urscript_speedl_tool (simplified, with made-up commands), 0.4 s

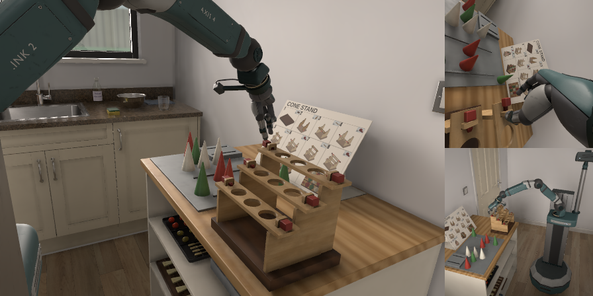R 132 218 833, 25 96 -10, 37 0 93, 28, tips 15 17 124, 16 77 126, 6 43 74. Base. Camera 473, 1 31 95, 100 -4 0

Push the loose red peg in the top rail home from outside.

speedl(in_tool([0.002, -0.010, 0.001, -0.46, -1.14, -0.92]), a=5)
rq_move(179)
set_thumb([0.000, 0.000, 0.000])
set_index([0.000, 0.000, 0.000])
set_middle([0.000, 0.000, 0.000])
set_base([0.000, 0.000, 0.000])
